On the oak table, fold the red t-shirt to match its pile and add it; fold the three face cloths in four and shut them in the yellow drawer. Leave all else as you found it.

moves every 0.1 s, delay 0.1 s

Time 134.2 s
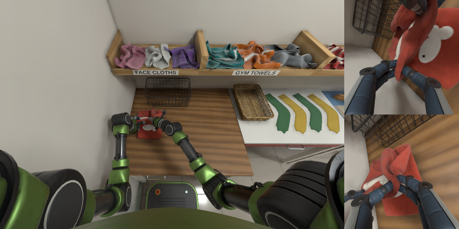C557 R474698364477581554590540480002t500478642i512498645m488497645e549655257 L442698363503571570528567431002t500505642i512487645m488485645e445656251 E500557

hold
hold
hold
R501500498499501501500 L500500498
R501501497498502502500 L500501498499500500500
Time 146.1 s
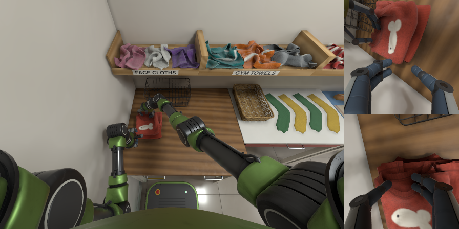C557 R451708383475596510597525499041t500471645i512528647m488528646e521622308 L441698336503582557524554420040t500529646i512472647m488472647e447656234 E500557

hold
hold
hold
R502498499
R504498498
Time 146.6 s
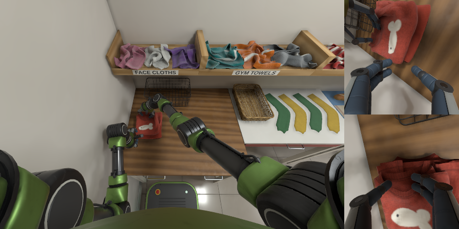C557 R452707383475596510597525499041t500471645i512528647m488528646e521623307 L441698336503582557524554420040t500529646i512472647m488472647e447656234 E500557

R507499498
R510499498
R511499498
R512499498
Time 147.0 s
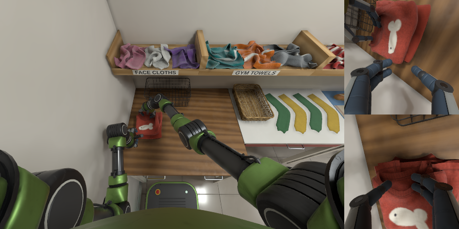C557 R454707382475596510597525499041t500471645i512528647m488528646e523625306 L441698336503582557524554420040t500529646i512472647m488472647e447656234 E500557

R513500498
R513500499
R513499499
R513499498
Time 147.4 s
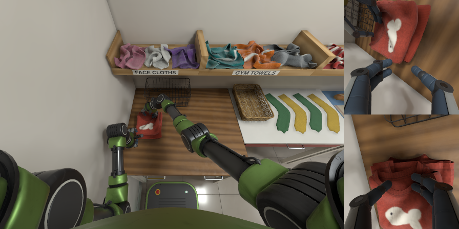C557 R458708382475596510597525499040t500471645i512528647m488528646e526629304 L441698336503582557524554420040t500529646i512472647m488472647e447656234 E500557

R513499498
R513499498
R513499498
R513498498m500501501
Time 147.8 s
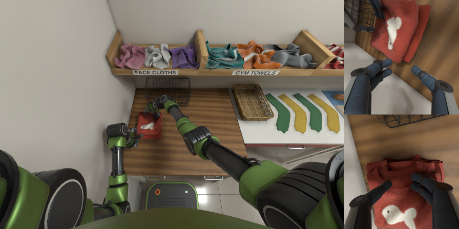C557 R462708382475596510597525499040t500471645i512528647m488527646e528632302 L441698336503582557524554420040t500529646i512472647m488472647e447656234 E500557

R513499498
R512499498
R512499498
R511499498
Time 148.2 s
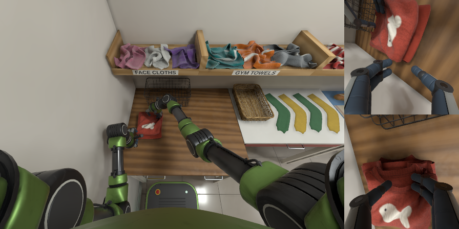C557 R466707382475596510597525499040t500471645i512528647m488528647e531634300 L441698336503582557524554420040t500529646i512472647m488472647e447656234 E500557

R509499498m500501500
R506498499
R504499499
Rm500502500
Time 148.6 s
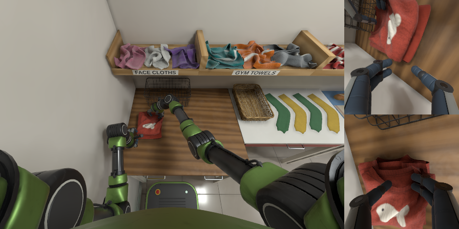C557 R469707382475596510597525499040t500471645i512528647m488527647e533636299 L441698336503582557524554420040t500529646i512472647m488472647e447656234 E500557

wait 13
Rm500501500
hold
Rm500500499
hold
hold
Rm500501501
hold
Rm500500501
hold
hold
hold
hold
hold
hold
hold
hold
hold
R501493498
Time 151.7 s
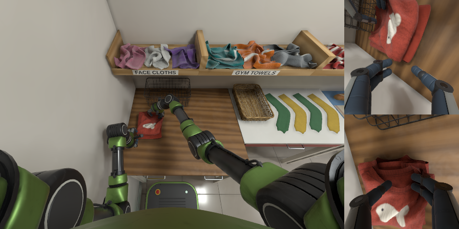C557 R469707382475596510597525499040t500471645i512528647m488527647e533636299 L441698336503582557524554420040t500529646i512472647m488472647e447656234 E500557

R501487498
R501480498
R501476498
R501476497500501500500
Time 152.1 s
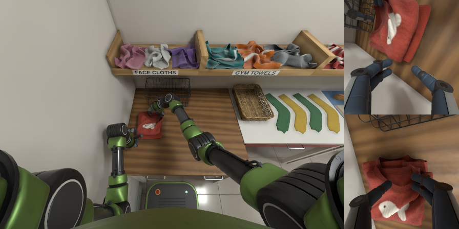C557 R469703381475596510597525499040t500471645i512528647m488528647e534637297 L441698336503582557524554420040t500529646i512472647m488472647e447656234 E500557

R502480496500501499500
R505485493500502498500
R509487492501502498500
R513489489501503498500
